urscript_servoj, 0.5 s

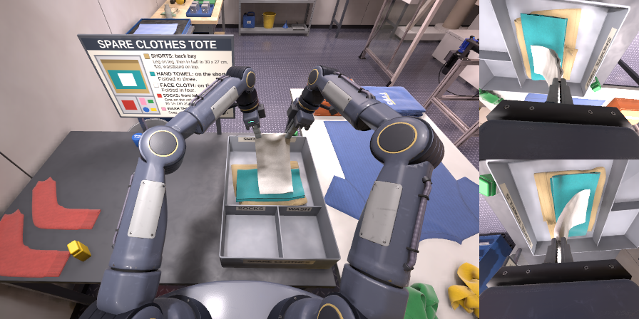R joints 8 53 24 49 -22 81 -79, 634 -180 261, 0 29 -96, -100 1 0, 6. L joints -12 73 48 31 -48 87 -56, 635 -68 261, -1 -29 -96, 100 -1 0, 3. Torso joints 574. Base. Head 0 49. Camera 53 -1 785, 66 0 -75, 0 -100 0
servoj([0.1456, 0.9192, 0.4117, 0.8569, -0.3817, 1.4210, -1.3862]) # right
rq_move(240) # right
servoj([-0.2084, 1.2743, 0.8315, 0.5448, -0.8311, 1.5186, -0.9773]) # left
rq_move(247) # left
set_torso([0.574])
set_base([0.000, 0.000, 0.0000])
set_head([0.0006, 0.8502])

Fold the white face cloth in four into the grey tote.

servoj([0.1453, 0.9192, 0.4119, 0.8556, -0.3816, 1.4226, -1.3872]) # right
rq_move(244) # right
servoj([-0.2094, 1.2729, 0.8314, 0.5468, -0.8309, 1.5194, -0.9752]) # left
rq_move(255) # left
set_base([0.000, 0.000, -0.0002])
set_head([0.0017, 0.8483])
